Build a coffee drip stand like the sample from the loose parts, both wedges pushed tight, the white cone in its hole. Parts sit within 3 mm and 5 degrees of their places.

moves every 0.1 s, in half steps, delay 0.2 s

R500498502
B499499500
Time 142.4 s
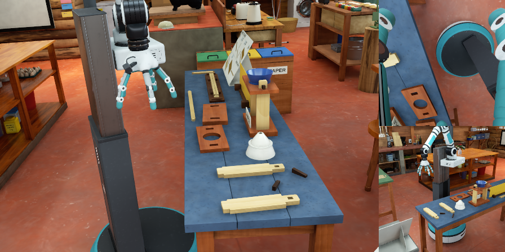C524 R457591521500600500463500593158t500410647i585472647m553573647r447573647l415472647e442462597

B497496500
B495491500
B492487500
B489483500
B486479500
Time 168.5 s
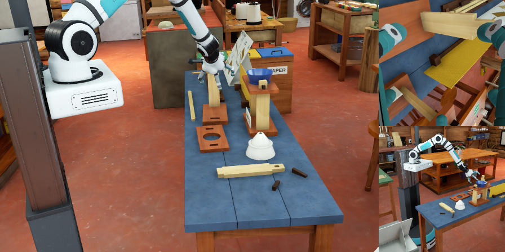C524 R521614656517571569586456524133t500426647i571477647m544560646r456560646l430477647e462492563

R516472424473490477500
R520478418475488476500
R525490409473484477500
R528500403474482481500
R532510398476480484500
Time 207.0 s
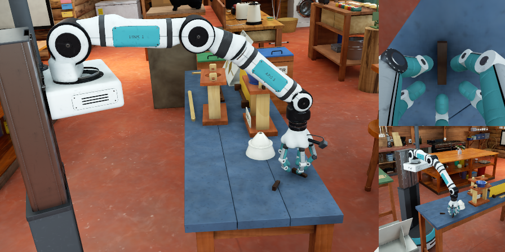C524 R581671534500600500402500521045t500469647i529491647m518525646r482525646l471491646e499547523

R498508498
hold
hold
Rt500499500
Ri501499500
Rt500504500i497501500m498497500r502498500l503501500
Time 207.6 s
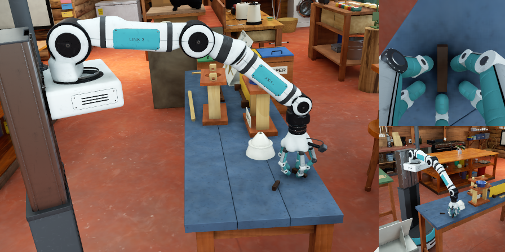C524 R581673534500600500402500521045t500469647i529491646m518525646r482525646l471491646e499550523

Rt500505500i495501500m497496500r503496500l504501500
Rt500506500
Rt500506500i495501500m497496500r503496500l504501500
Rt500505500i495501500m497496500r503496500l504501500
Rt500506500i495502500m497496500r503496500l504501500
Rt500506500i495502500m497496500r503496500l504502500
Rt500501500i500500499m497496500r503496500l504502500
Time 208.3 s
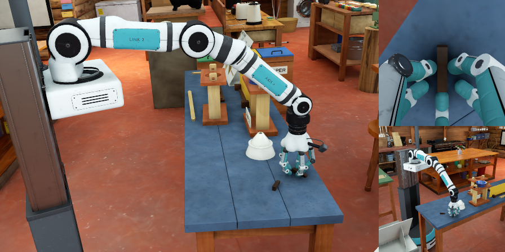C524 R581673534500600500402500521031t500478647i523493647m514519647r486519647l477492646e499550523

Rt500499499i501499499m497496500r503496500l504502500
Rm497496500r503495500l505501500
Ri500499500m497496500r500500499l505501500
Ri500499500m497496500r499501500l505501500
Rm497496500l505502500
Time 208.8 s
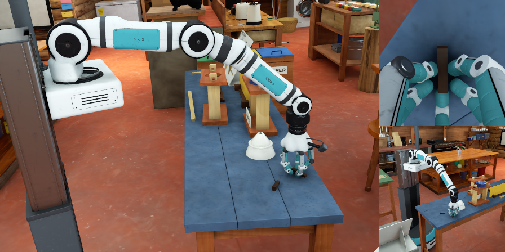C524 R581673534500600500402500521021t500479646i523493646m510514647r490514647l483494647e499550523

Rm497495500l505502500
Rm497495500l505502500
Rt500501499i498500499m498497498r502498499l503501498
Rt500504498i495502498m496495496r504495497l506502496
hold
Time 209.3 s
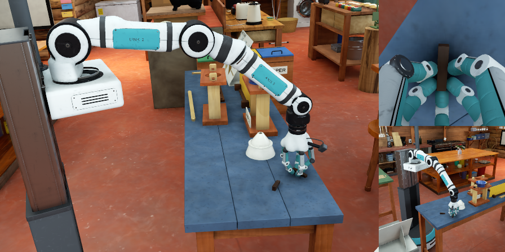C524 R581673534500600500402500521020t500478646i523493646m507510648r489516647l487496648e499550523

R498488500t500503499
R498464500i497499499r501498499l505503497
R498438502500502500500l505504497
R495420507500506498500i498498500l504504497
R489410511500508498500
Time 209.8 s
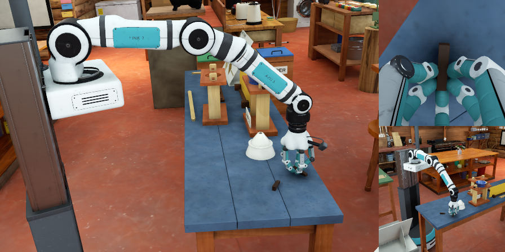C524 R581668534500600500402500521015t500480646i520495645m508509647r491512645l488495647e499542523

R486404516502510498500
R482404516502512498500
R480402516502514496500i498497499m495497496l504505497
R476402519502514496500
R474404519502514496500
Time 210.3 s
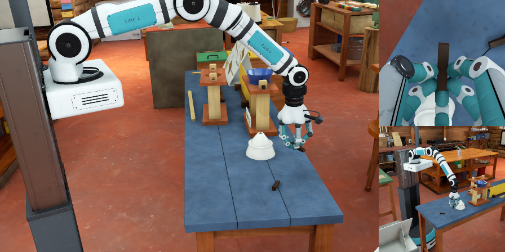C524 R577643538504600501405503530015t500480646i520494646m508509647r491512645l488495646e494516525

R472406519502514496500
R470406517502516496500
R466406518502516498500
R464410518504514498500
R463418516504514498500m494497497
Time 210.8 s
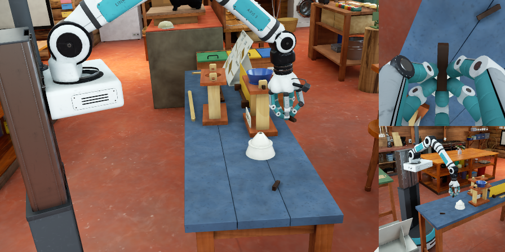C524 R570617543509600502410507544016t500480646i520494645m508510646r491512645l488496646e482492526

R463428514502514498500
R465442512500512498500
R469456511502510500500
R479472506502508500500
R490488501
